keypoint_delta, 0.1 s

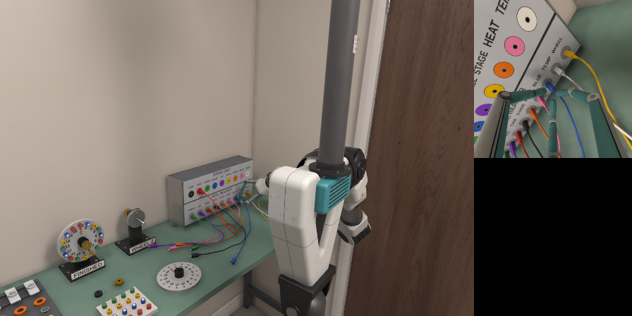R 41 652 1431, -58 62 53, 46 79 -41, 20, tips 0 -22 199, 12 7 199, -12 7 199. Base. Camera 716, 1 29 96, 100 -2 0

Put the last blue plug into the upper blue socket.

R521474462480496482489503483t500500499i500501500m500501500 B500500500
